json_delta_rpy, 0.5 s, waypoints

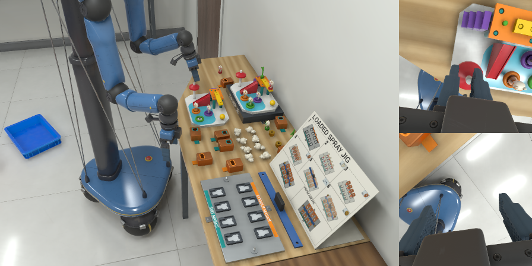R 387 -403 903, 0 0 -100, -5 -100 0, 94. L 397 113 935, 23 9 -97, 37 -93 1, 20. Base. Camera 680 -1437 1894, -13 75 -64, 98 18 1

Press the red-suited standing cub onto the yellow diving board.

{"right": {"position": {"x": 0.2, "y": 0.2, "z": 0.0}}, "left": {"position": {"x": 51.2, "y": 168.2, "z": -21.7}, "rotation": {"roll": -3.1, "pitch": 7.8, "yaw": 5.2}, "grip": 0.46}}
